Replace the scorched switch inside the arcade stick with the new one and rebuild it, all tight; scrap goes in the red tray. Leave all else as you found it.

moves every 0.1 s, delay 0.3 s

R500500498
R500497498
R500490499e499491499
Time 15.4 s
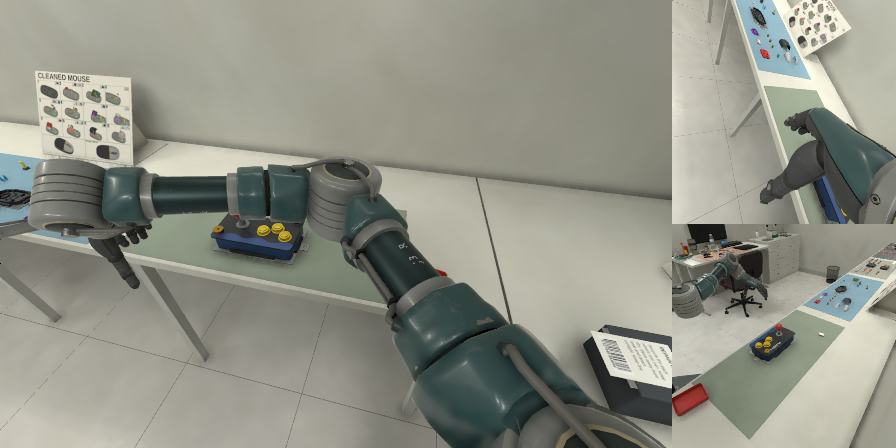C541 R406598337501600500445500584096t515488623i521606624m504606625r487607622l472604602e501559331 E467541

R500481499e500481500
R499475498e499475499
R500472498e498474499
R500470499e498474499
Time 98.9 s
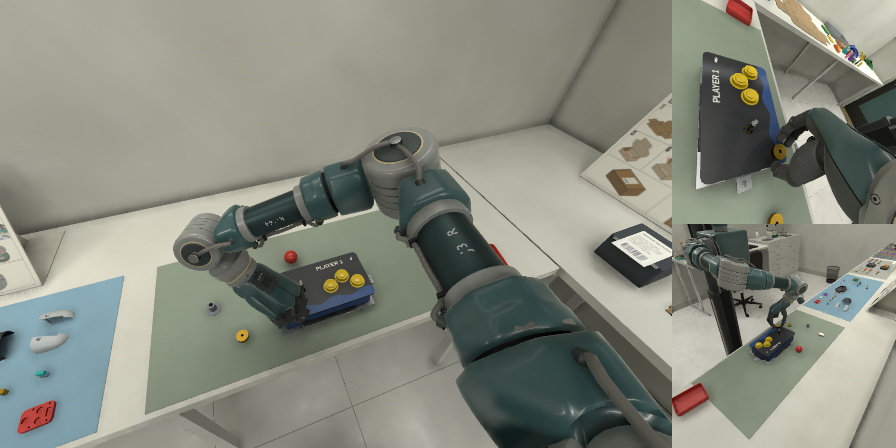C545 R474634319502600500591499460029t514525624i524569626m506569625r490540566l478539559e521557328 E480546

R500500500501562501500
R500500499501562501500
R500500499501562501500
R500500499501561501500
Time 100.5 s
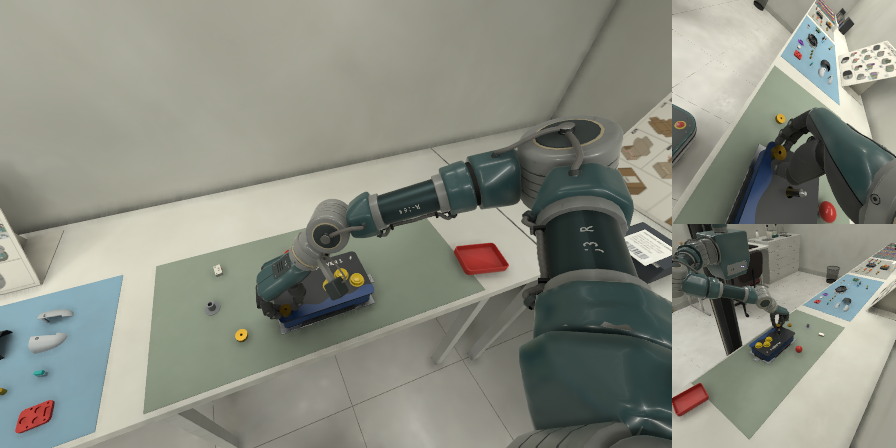C545 R473634319501600500404501472019t515528624i524562626m506561626r490540566l478539559e568551323 E480546

R500500498i498489496m499491496r500500497
Rt502519494r500500497l500500498
R500500498i497489496r500500497l500500498
Rt502520493m500491496l500500498
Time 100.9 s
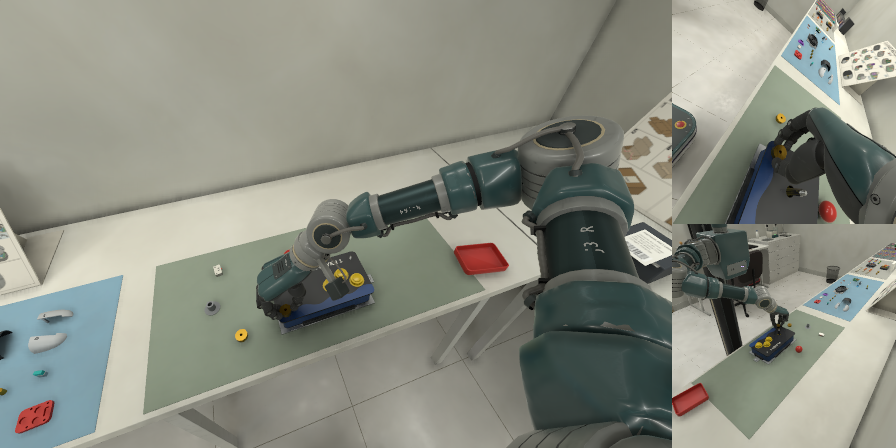C545 R473634319501600500404501472016t515530624i525561626m506561625r490540562l479539556e569551323 E480546

Rt503522493i497488496m500490496r500501497l500501498
R500500498500495500500t503523492
R500500498500483500500t503521493l500501499
R500500499500468500500t503520494i498488496m500491496r500501499l500501499
R500500499500453499500t503519494i498489496e478525508
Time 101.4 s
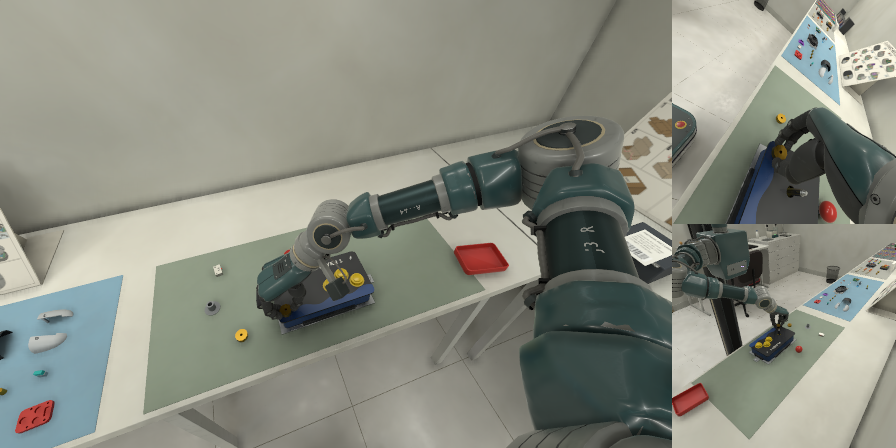C545 R474634319501600500404501471016t515530624i524561626m506561625r490540558l479540553e569551323 E480546

R500500498500442499500t502518494r499501499l500501499
R500500498499438500500t502517494r499502499
R500500498499437500500i499489497
R500500498500438499500t502517495m499492497
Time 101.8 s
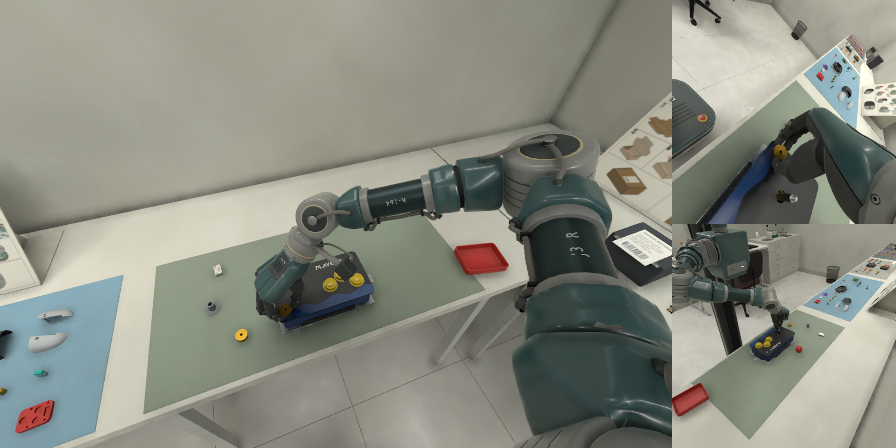C545 R474634319501600500423501436016t515530624i524562626m506562625r490541557l478541551e564557325 E480546

R500500498500438499500i499490497
R500500499500438499500e448494502
R500500499500438499500i498491497m500494497
R500500499500438499500
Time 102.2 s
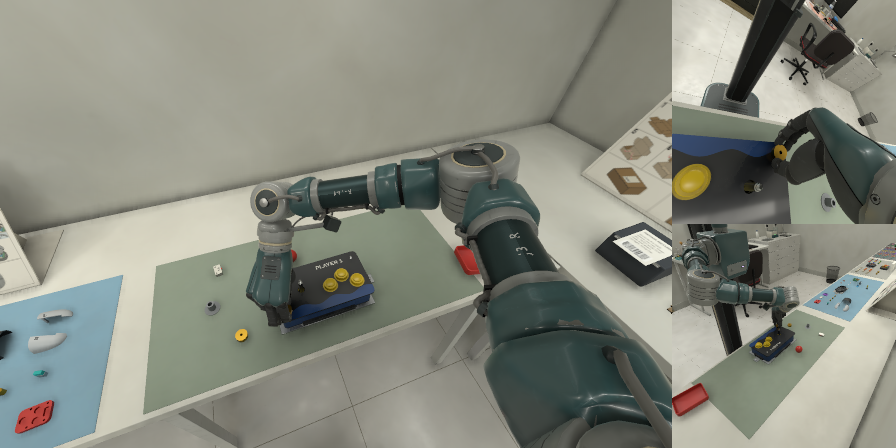C545 R474634319501600500500500400016t515529624i524561626m506561625r490543556l478542551e544562329 E480546

R499500499500438500500e464476496
R500500499500438500500e469468495
R500500499501437500500
R500500499501437499500
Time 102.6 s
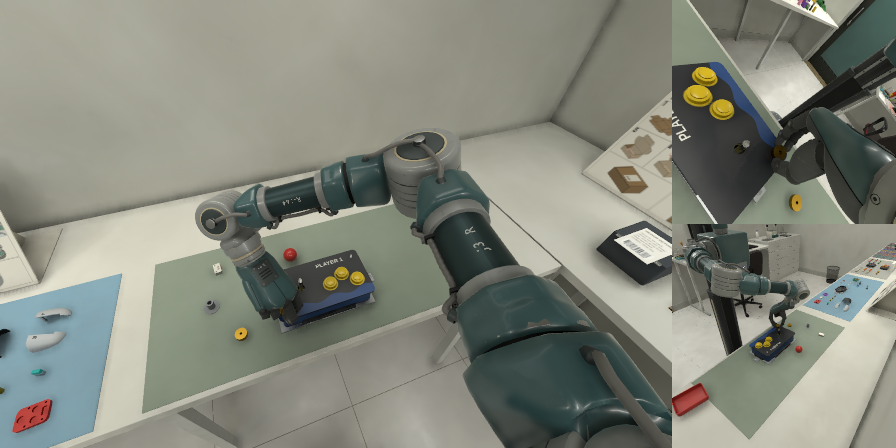C545 R474632319501600499577499436016t515529624i524561626m506560625r490543556l478542551e526558329 E480546

R500500499500438500500
R500500499500438500500
R499500499500438500500
R499500499500438499500
